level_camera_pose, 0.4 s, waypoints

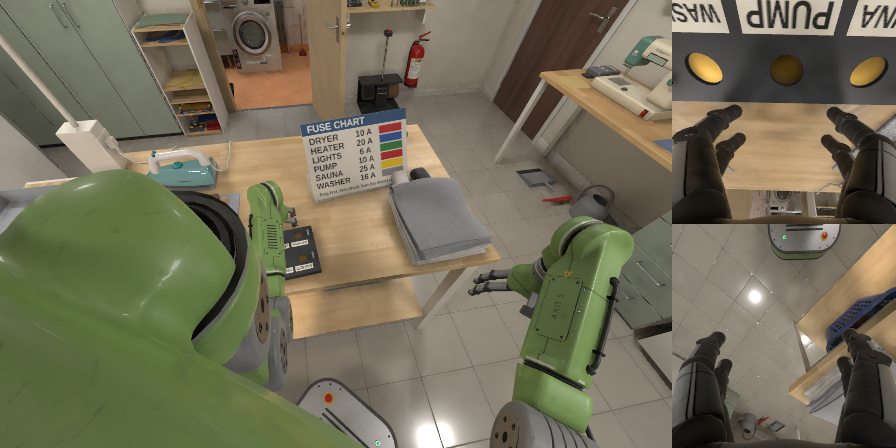R 399 603 223, 0 100 0, -80 0 60, 126, tips 18 -74 147, 18 74 147, -18 74 147, -18 -74 147. L -207 738 564, -9 92 38, -97 0 -23, 95, tips 19 55 147, 18 -55 147, -18 -55 147, -18 55 147. Base. Head 37 53. Camera 761, 0 80 60, 100 0 0
R600651306500600500420500560126t500500500i500500500m500500500r500500500 L448684391491592538403500477095t500500500i500500500m500500500r500500500 B500500500 E500500

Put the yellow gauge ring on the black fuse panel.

L441672381495594533401500484094m500499500 E496500
